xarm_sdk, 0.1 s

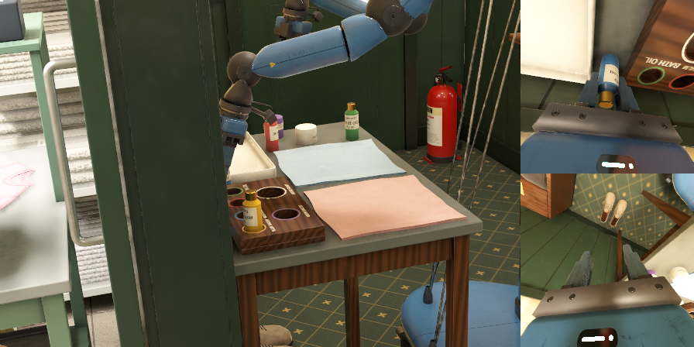R 474 -435 141, 21 0 -98, -67 72 -14, 56. L 717 163 58, 33 4 -94, -13 99 0, 33. Base. Camera 764 1792 649, -8 -93 -35, -99 11 -7
right.set_servo_cartesian([474.3, -435.1, 141.1, -171.6, 8.6, -135.8])
right.set_gripper_position(506)
left.set_servo_cartesian([717.3, 163.0, 58.3, 179.9, 19.7, -172.6])
left.set_gripper_position(298)
base.move(0.0, 0.0, 0.0)

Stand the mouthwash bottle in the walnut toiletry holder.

right.set_servo_cartesian([474.3, -435.0, 141.1, -171.6, 8.6, -135.8])
left.set_servo_cartesian([717.1, 166.9, 88.5, 180.1, 20.0, -172.6])
left.set_gripper_position(2)
base.move(0.1, 0.2, 0.0)
